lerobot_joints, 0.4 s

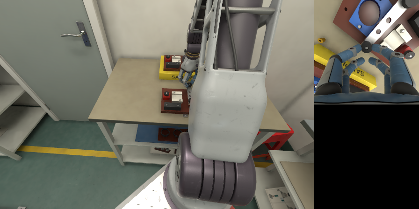R joints 46 29 114 0 37 -135, 646 -358 77, 0 0 -100, 1 100 0, 22, tips 18 -18 146, 18 19 146, -18 12 144, -18 -13 144. Torso joints 373. Base. Camera 287 140 543, 52 -42 -74, -63 -78 0
{"j1.pos": 45.6, "j2.pos": 29.0, "j3.pos": 113.9, "j4.pos": 0.0, "j5.pos": 36.8, "j6.pos": -134.9, "grip.pos": 17, "thumb_x.pos": 18.3, "thumb_y.pos": -18.3, "thumb_z.pos": 146.2, "index_x.pos": 18.4, "index_y.pos": 19.3, "index_z.pos": 146.1, "middle_x.pos": -18.4, "middle_y.pos": 11.9, "middle_z.pos": 144.2, "ring_x.pos": -18.4, "ring_y.pos": -13.1, "ring_z.pos": 144.5, "t1.pos": 372.9, "forward.pos": 0.0, "left.pos": 0.0, "turn_left.pos": 0.0}

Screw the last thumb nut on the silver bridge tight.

{"j1.pos": 47.6, "j2.pos": 29.3, "j3.pos": 113.3, "j4.pos": 0.2, "j5.pos": 36.8, "j6.pos": -79.4, "grip.pos": 5, "thumb_x.pos": 18.3, "thumb_y.pos": -6.2, "thumb_z.pos": 141.6, "index_x.pos": 18.4, "index_y.pos": 2.3, "index_z.pos": 140.1, "middle_x.pos": -18.4, "middle_y.pos": 1.6, "middle_z.pos": 140.0, "ring_x.pos": -18.4, "ring_y.pos": -2.8, "ring_z.pos": 140.0, "t1.pos": 372.9, "forward.pos": 0.1, "left.pos": 0.1, "turn_left.pos": 0.0}
